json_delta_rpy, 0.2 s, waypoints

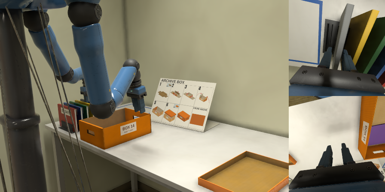R 445 -45 212, 17 0 -98, -3 100 0, 30. L 514 551 130, 1 -1 -100, -100 -2 -1, 32. Base. Camera -500 -1192 617, 63 74 -22, 75 -66 -5

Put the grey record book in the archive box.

{"right": {"position": {"x": -0.8, "y": -1.1, "z": 0.3}, "rotation": {"roll": 0.1, "pitch": 0.0, "yaw": 0.0}}, "left": {"position": {"x": -0.5, "y": -2.2, "z": -3.5}, "rotation": {"roll": 0.3, "pitch": -0.2, "yaw": 0.0}, "grip": 0.00}, "base": {"forward": 0.0, "left": -0.1, "turn_left": 0.0}}
